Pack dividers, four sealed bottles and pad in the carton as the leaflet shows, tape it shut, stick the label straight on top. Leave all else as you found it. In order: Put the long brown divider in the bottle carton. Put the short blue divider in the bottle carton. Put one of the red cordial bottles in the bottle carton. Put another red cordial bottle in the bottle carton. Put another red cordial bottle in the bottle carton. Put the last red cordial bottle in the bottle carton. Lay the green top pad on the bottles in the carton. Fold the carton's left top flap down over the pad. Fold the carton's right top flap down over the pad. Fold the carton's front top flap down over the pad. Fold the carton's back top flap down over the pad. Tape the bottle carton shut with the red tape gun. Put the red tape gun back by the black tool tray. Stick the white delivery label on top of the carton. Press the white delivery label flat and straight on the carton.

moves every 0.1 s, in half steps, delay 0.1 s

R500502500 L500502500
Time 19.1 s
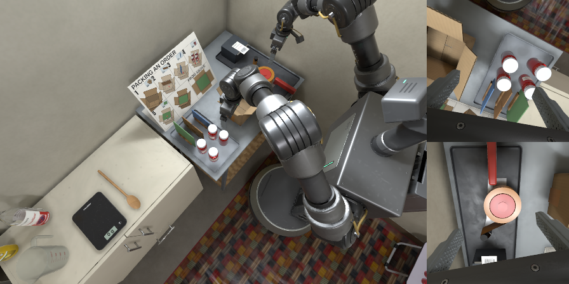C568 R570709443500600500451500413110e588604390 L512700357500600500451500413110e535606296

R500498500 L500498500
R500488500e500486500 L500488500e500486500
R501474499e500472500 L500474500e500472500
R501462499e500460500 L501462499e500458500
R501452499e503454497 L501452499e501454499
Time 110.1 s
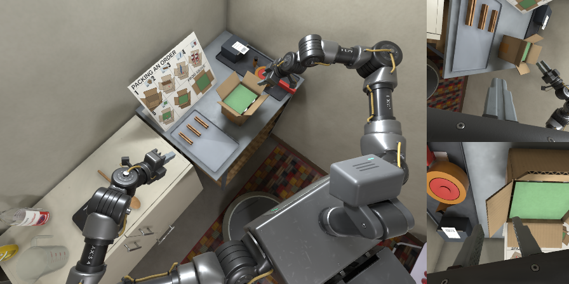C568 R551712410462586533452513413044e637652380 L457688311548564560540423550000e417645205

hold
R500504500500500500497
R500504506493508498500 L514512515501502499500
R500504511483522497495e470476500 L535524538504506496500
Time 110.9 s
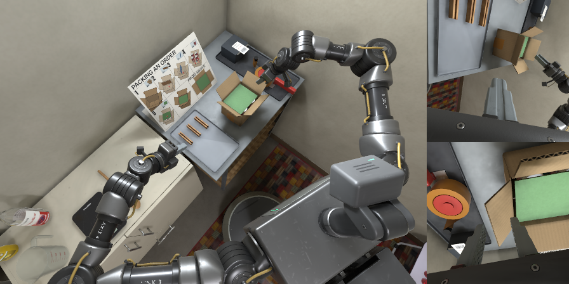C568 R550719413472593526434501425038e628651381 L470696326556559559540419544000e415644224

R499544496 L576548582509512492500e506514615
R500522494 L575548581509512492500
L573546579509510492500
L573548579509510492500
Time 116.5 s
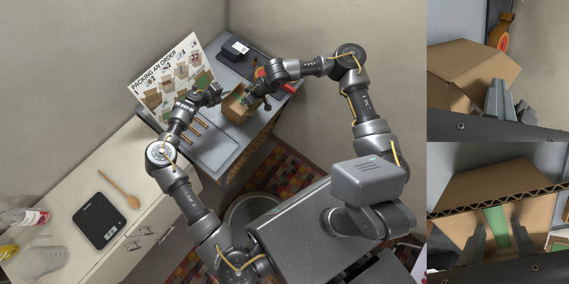C568 R532730392472593526433500426038e610654381 L513717398572544553536410526000e451667300

L532532473
L528538477
L519542482
L509544489
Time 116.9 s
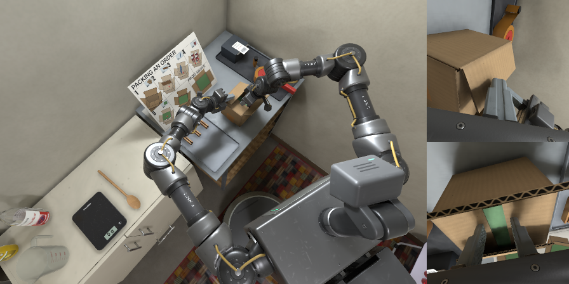C568 R532730392472593525433500425038e610654381 L518723394572544554536410525000e450668299

L502540493
L499530496
R500512500499500499500
hold
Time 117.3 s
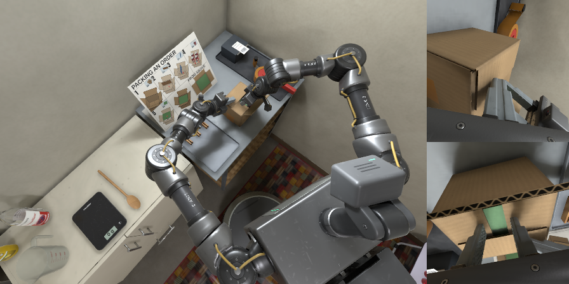C568 R532730392472592526433500425038e610654381 L519727393573543554535409524000e450672299

hold
R509478497 L499522496
R520442495e521456497 L499524496
R544416495e547426492
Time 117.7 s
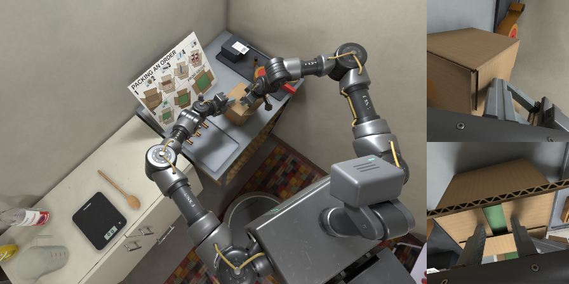C568 R533727392472593525433500425038e610654381 L519727393573542554534409524000e450673298

R565418491e566422488 L499524496
R583442475e578430485
R584470455e577444483
R564512443e550480492
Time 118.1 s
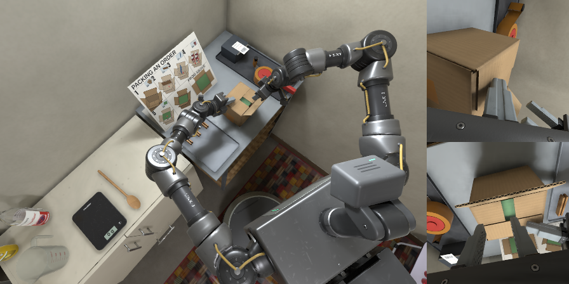C568 R546713388472593525433500426038e622639379 L519727393573542554534409524000e450673298

R536542445e517506501
R501560463
R478556482
R467526503
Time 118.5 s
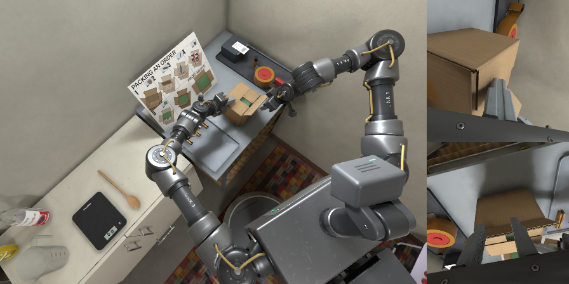C568 R551721378472593525433500425038e625640379 L519727393573542554534409524000e450673298

R467490520
R465472530
R463474534
R459484538
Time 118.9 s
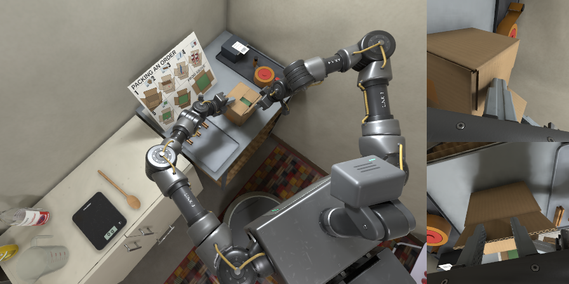C568 R544718382473593525433500426038e620639379 L519727393573542554534409524000e450673298

R456496541
R456512541
R459524538
R465538533
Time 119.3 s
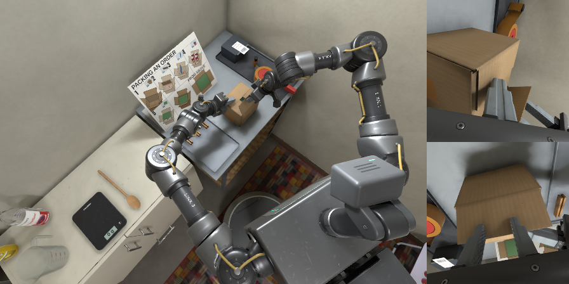C568 R537718389473593525433500426038e615640379 L519727393573542554534409524000e450673298

R471546527
R482544519
R490538512
R494528508
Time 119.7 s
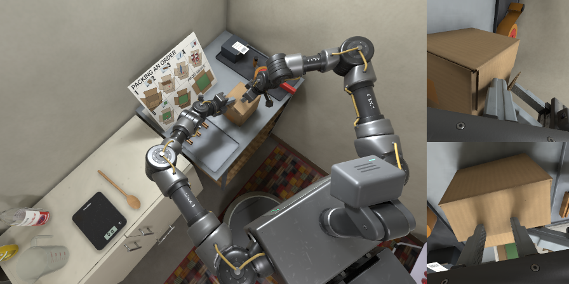C568 R532726394473593525433500425038e610646380 L519727393573542554534409524000e450673298

R496524504
R497518503
hold
hold
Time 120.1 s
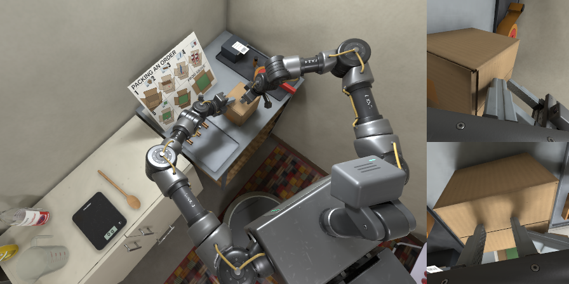C568 R532728394472593525433500425038e609648380 L519727393573542554534409524000e450673298

L499510496
R497512503 L499498493
L505496476
L510498464
L507508469
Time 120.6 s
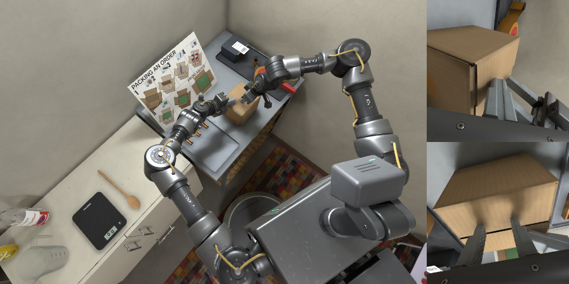C568 R532728394473593525433500425038e609648380 L519726391573543553535410525000e449671298

L502516485
L500522497
L499522501
L499520501
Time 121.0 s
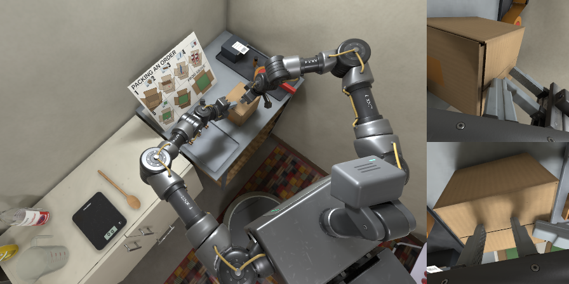C568 R532728394473593525433501425038e609648380 L521727387573543553535410525000e446671296

hold
hold
R510482507
R523458516499502499503
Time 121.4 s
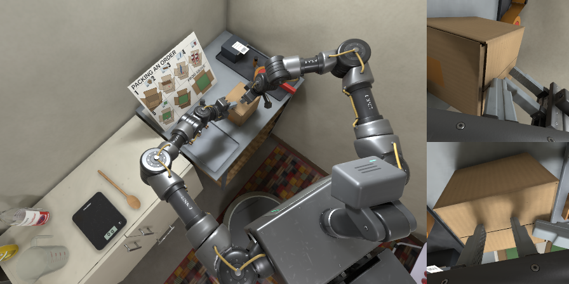C568 R532728394473593525433501425038e610647380 L521727387573542554535409524000e446672295

R549458539496502496500
R571482559492502491506
R586504575488502490500
R588510577488502490503e544496500
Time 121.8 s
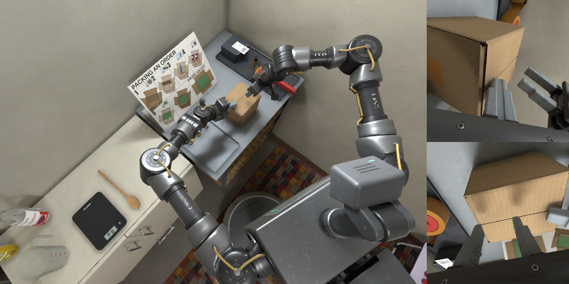C568 R541721400476594523433501426044e617644380 L521727387573542553534409524000e446672295

R586510575489502488500
R586508575492502488503
R585510574490502490500
R586512575489504488500
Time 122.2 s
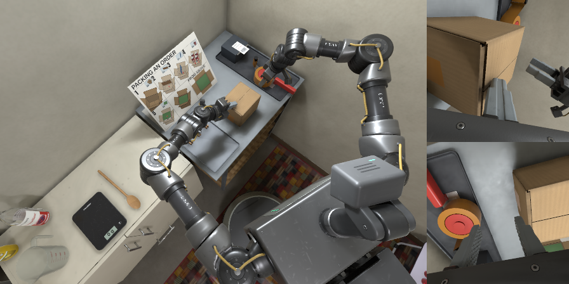C568 R561722417484598515432500427050e625644380 L521727387573542553534409524000e446672295

R586512575489504488500
R584516573492502488504
R569542559493502490500e472518505
R549570544495502491500
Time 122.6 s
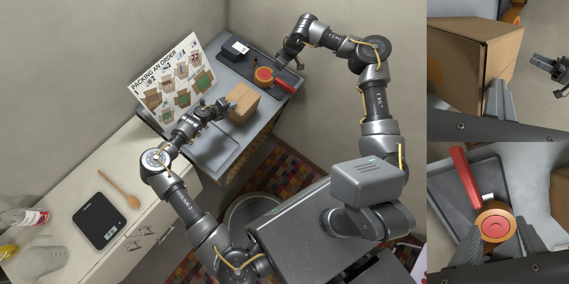C568 R576724430490599508430499428054e623646380 L521727387573542553534409524000e446672295

R524582526
R508572512
R501544504
hold
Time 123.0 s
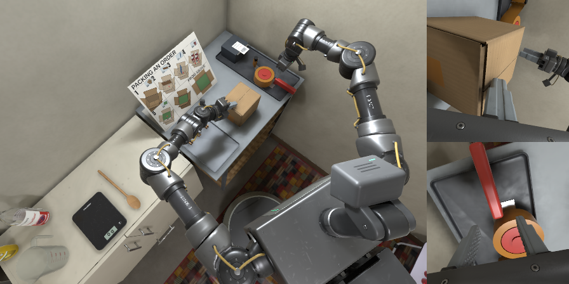C568 R583738436494600506430500429054e619655382 L521727387573542553534409524000e446672295

R499504501
hold
hold
hold
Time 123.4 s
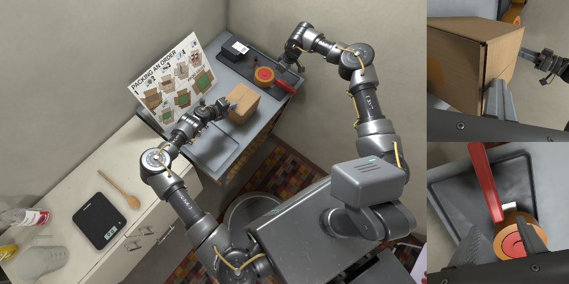C568 R583739436494600506430501429054e619655382 L521727387573542553534409524000e446672295

hold
R497506506
R497508506
hold
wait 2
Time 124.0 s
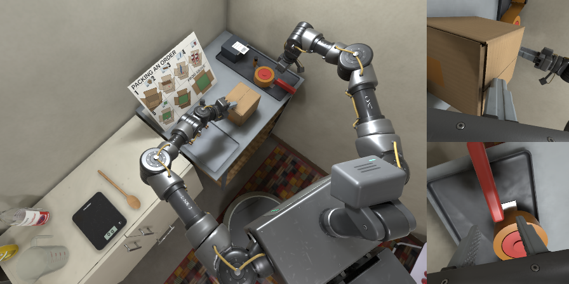C568 R583739436494600506430501429054e618655382 L521727387573542553534409524000e446672295

R499532501499496501500
R499560501499492501500
R500572503500492500500
R500566503500496500500
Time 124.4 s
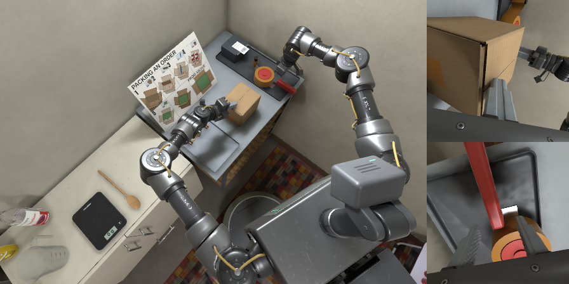C568 R583746436494600505432500426054e618659382 L521727387573542553534409524000e446672295

R499562501
R499554501
R499534501
R500516503
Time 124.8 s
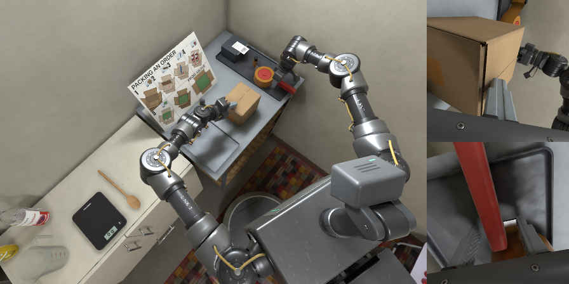C568 R583758436494600505433500426054e616667382 L521727387573542553534409524000e446672295

hold
R500504503500500500460
R499504501500500500460
R499504501500500500460
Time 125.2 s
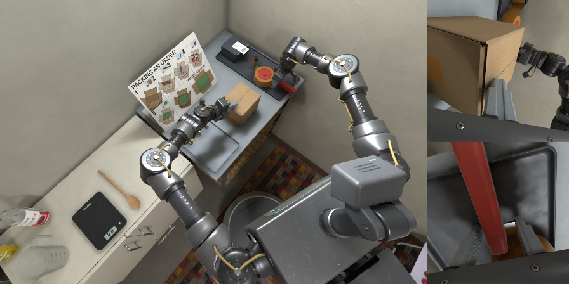C568 R583758436493600506433500426043e616668382 L521727387573542553534409524000e446672295

R500504503500500500464
hold
hold
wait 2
R497470503500498500500
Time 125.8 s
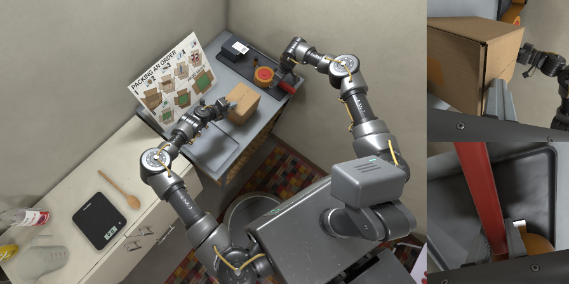C568 R583758436494600506433500426022e616667382 L521727387573542553534409524000e446672295

R497438503501494499500e511446500
R492418512513480493500
R492424518523466487500
R488438522529456484500
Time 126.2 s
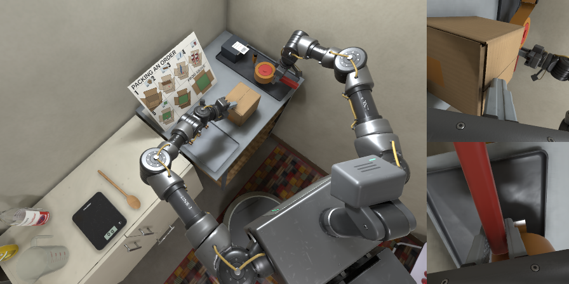C568 R583746437497599511440507420022e617659382 L521727387573542553534409524000e446672295

R488448525532454481500
R488456525532452481500
R485456525533452483500e521472497
R485454525533452483500e535488497
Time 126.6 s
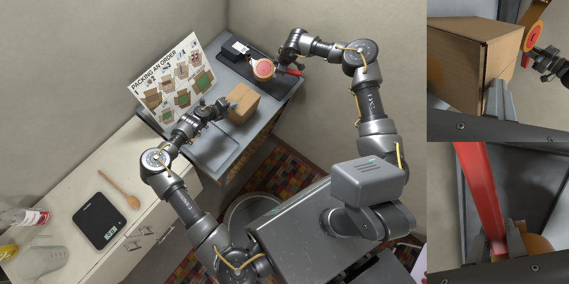C568 R580735442504595532472532409022e619649381 L521727387573542553534409524000e446672295

R486452524532452481500
R486456524530452480500
R486460521532454479500
R488466517532454479500e533492497
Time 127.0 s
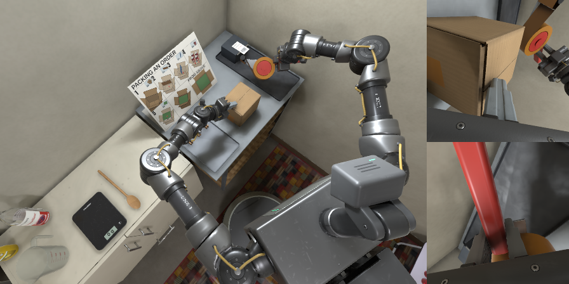C568 R578726446502584554509553416022e624646380 L521727387573542553534409524000e446672295

R491470514533456477500e535496497
R497478511534458474500e537506499
R497482508534460472500e537512499
R498484507534458472500e543514499
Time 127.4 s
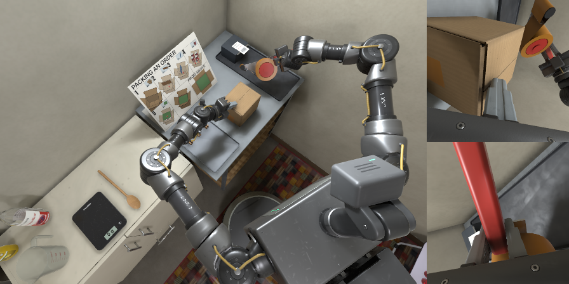C568 R576719449496567574548566443022e632645380 L521727387573542553534409524000e446672295

R495482507534460472500e548518496
R497482506534460472500e560526494
R496484504534460472500e564532493
R494484503534458474500e575536487
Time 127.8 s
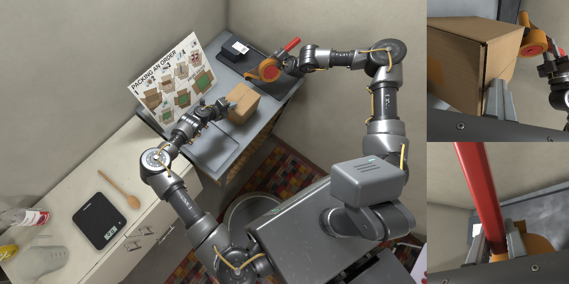C568 R576715450486549586574563476022e642650379 L521727387573542553534409524000e446672295

R487482498535454479500e583544483
R480478494535452484500e581550479
R472472488534450490500e576554476
R464466482534446496500
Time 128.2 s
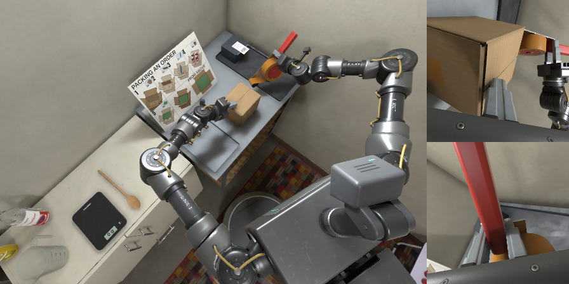C568 R573711449467534588583555510022e654657376 L521727387573542553534409524000e446672295

R457464477534444501500e545538483
R453462473531442504500e533532486
R453470470530446505500
R456492467521458505500
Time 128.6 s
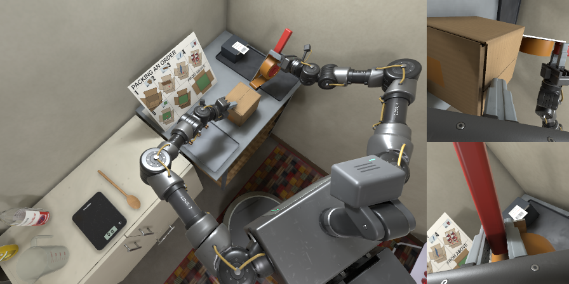C568 R565704444436515575571548551022e663665373 L521727387573542553534409524000e446672295

R460516466513472505500
R466520469504486504500
R475512476497494506500
R485504487
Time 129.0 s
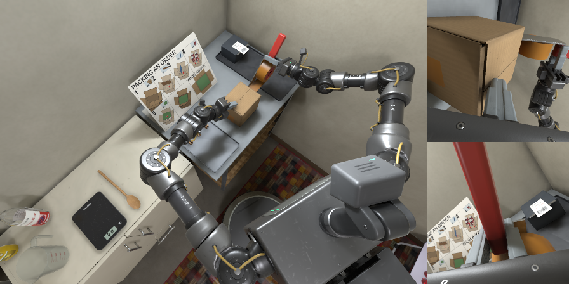C568 R558705437424507564560546566022e662670373 L521727387573542553534409524000e446672295

hold
hold
R493486498
R496468498
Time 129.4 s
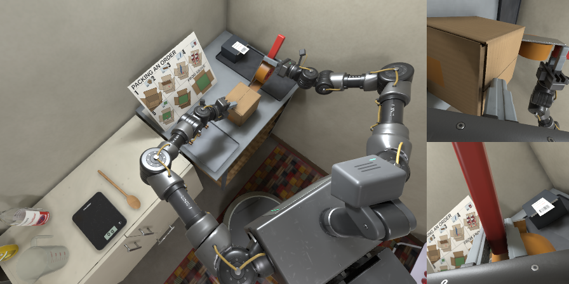C568 R557705437423508564560545567022e662670373 L521727387573542553534409525000e446672295

R496454498
R496454498
R494456500
R494460500e506474497 Le505502506
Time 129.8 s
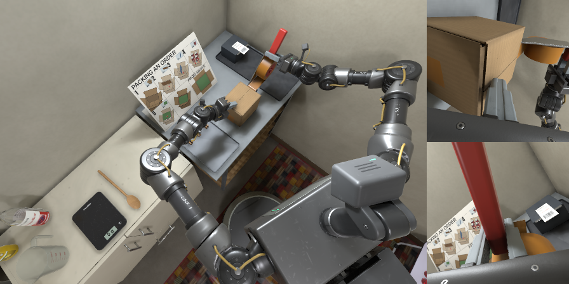C568 R557697437423508564560545566022e664666372 L521727387573542553535409524000e446672295

R493464498497500503500
R492470494500500500500
R490476493504500496500
R485482487506500495500
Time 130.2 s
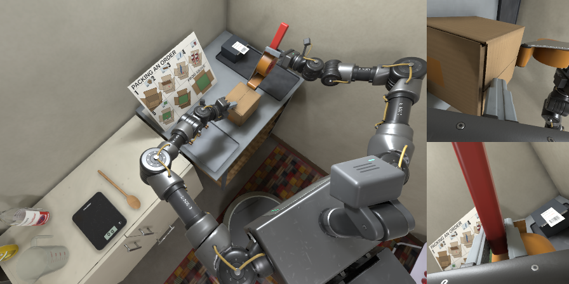C568 R556689436423508564560545566022e665662371 L521727387573542553534409524000e446672295

R474490475512500489500
R469496469516500485500
R475502476512500489500
hold
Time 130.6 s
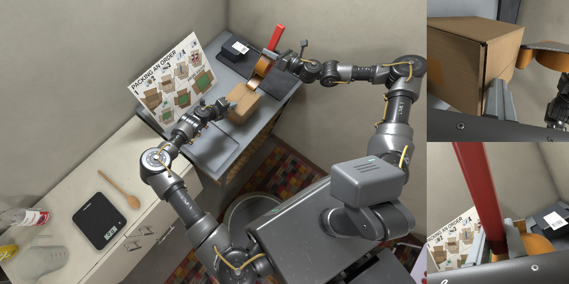C568 R551687430424508565563534570022e664660372 L521727387573542553534409524000e446672295

hold
hold
hold
R498510504503500494500
R494512500506500492500 L497518503497502503500
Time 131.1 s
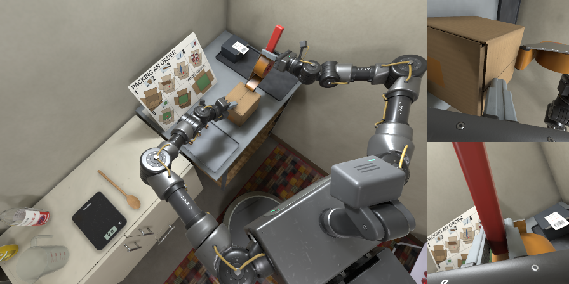C568 R551687430424508564563535570022e663660373 L521727387573542553534409524000e446672295

R477506481513500485500 L494506503496508504500
R455498457523500478500e467484514 L487494504496516504500
R437494438529500473500e454476521 L470490517497524506500
R431494428532500470500 L452488531498530504500
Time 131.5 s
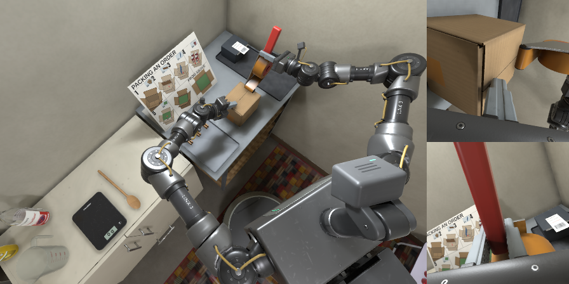C568 R547685426425508565565526571022e660658374 L520726387576544548537410524000e447670296

R428498422531498469500 L452498536498534504500
R428502422531498469500 L462508533497534503500
R425508422531498471500e407490523 L479516522499526501500
R424514421531500471500 L491520511499516501500
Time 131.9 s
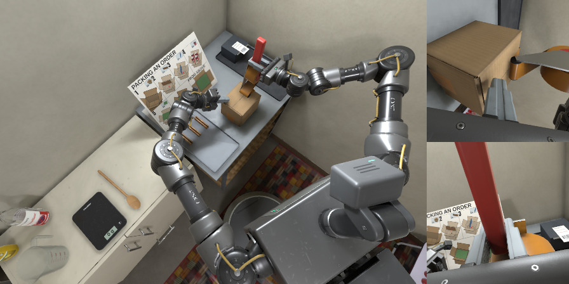C568 R532681409426509567567496574022e643653379 L511725393584547528544412515000e461674306

R424520418528500471500 L496522501
R421524415527500473500e378508512 L497522500
R421528421524498475500e360492502 L497522500
R421532421522498477500e320444479
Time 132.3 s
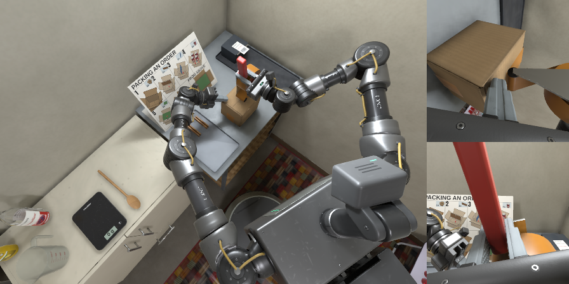C568 R519681394428508569564470570022e626653381 L510727393585547524545411512000e465676307

R425536428519500479500e308408452
R430538431519500479500e346430446 L497520500
R437536435516500482500e399486465
R446534441515500484500e434530485 L499520501
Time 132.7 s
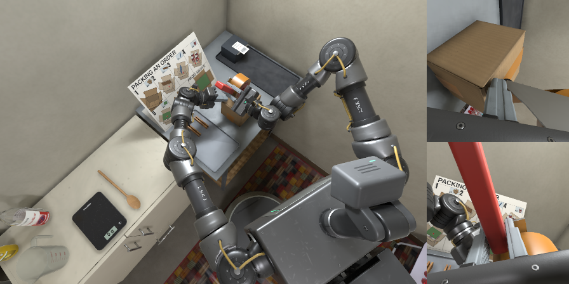C568 R504684379429507570557446562022e592638373 L510727393586546524544411511000e465677307

R451528447513500485500e452552495
R451526450515500484500
R456532459512498486500
R466540469507498490500
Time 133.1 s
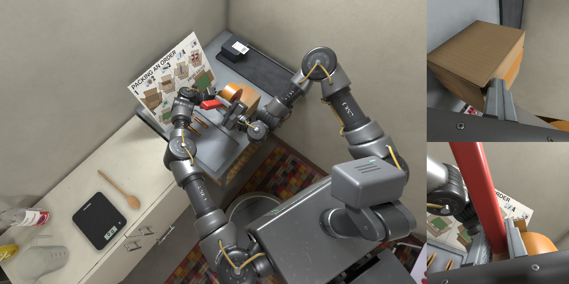C568 R495689367431506572548430552022e580644370 L510727393586546524544411512000e464677307

R484542485505500493500
R497538503509502492500
R503532509e489502494
R504534510507500493500e494508500
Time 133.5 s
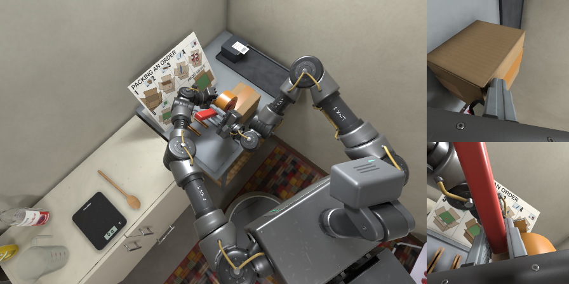C568 R490697362430506571544425550022e571648366 L510727393586546524544411512000e465677307

R504538510e492512500
R504542510e489514497
R504542507e489516497
R505538509506502495500e493518498
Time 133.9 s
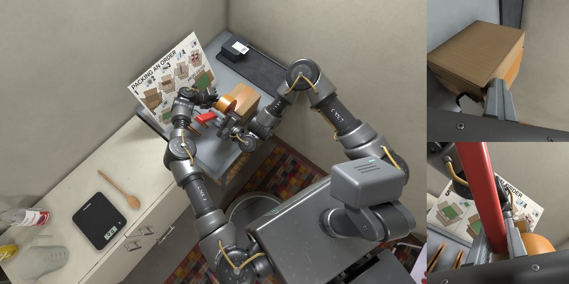C568 R490703363430506571544425550022e570650365 L510727393586546524544411512000e465677307

R509518516499502501500e508506506
R517496525490502510500e525492515
R526480534482502516500e542476521
R528478536481500518500e544474521
